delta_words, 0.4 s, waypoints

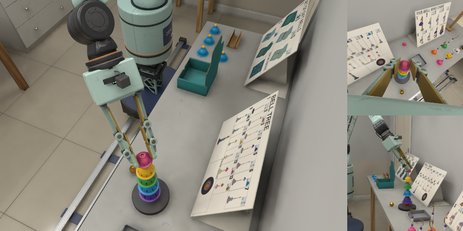R -88 625 346, 30 78 -55, -88 0 -48, 38. Base. Camera 935, -1 80 60, 100 1 0

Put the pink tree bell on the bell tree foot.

R down 2 tipaway 0 close 15
